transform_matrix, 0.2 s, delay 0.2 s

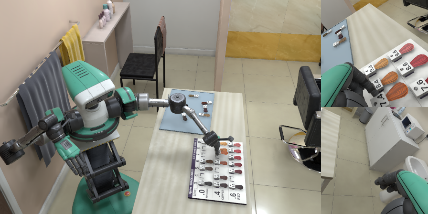R 502 -206 1171, 1 1 -100, 92 38 1, 96, tips 15 -12 123, 21 106 124, 4 106 125, -13 107 122, -28 104 102. L 527 553 892, 10 13 -99, 78 -63 0, 12, tips 17 -27 124, 16 -62 126, 7 -45 63, -10 -43 56, -22 -42 51. Base. Camera 1506 -322 2191, -70 37 -61, 48 88 -2
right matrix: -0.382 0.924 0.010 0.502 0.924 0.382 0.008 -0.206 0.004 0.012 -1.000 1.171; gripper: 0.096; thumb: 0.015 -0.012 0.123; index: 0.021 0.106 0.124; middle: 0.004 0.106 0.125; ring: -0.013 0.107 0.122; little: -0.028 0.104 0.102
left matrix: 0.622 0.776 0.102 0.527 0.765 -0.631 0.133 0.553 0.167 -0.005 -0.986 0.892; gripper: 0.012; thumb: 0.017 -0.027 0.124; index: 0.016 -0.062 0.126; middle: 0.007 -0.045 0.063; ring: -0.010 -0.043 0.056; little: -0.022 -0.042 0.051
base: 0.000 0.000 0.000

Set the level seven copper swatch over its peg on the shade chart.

right matrix: -0.383 0.924 0.010 0.502 0.924 0.383 0.009 -0.206 0.004 0.013 -1.000 1.171
left matrix: 0.611 0.784 0.106 0.530 0.772 -0.621 0.136 0.553 0.173 -0.001 -0.985 0.891; gripper: 0.000; thumb: 0.017 -0.041 0.121; index: 0.018 -0.049 0.122; ring: -0.010 -0.043 0.055
